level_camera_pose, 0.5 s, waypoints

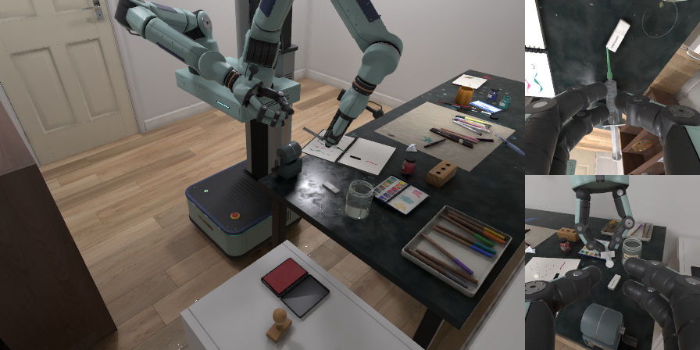R 61 461 950, 81 39 -43, -50 8 -86, 26, tips 0 -25 177, 15 23 178, -15 24 178. L 204 518 889, -33 94 11, -38 -3 -92, 6, tips 0 14 176, 15 -15 178, -15 -15 178. Camera 1443, -1 59 81, 100 1 0
R515615487581539457450508414026t500500500i500500500m500500500 L551630472467594511462497408006t500500500i500500500m500500500

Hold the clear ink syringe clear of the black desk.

R514615488581540457451508413026 L551630472467594511462497408000t500481491i500516493m500516493
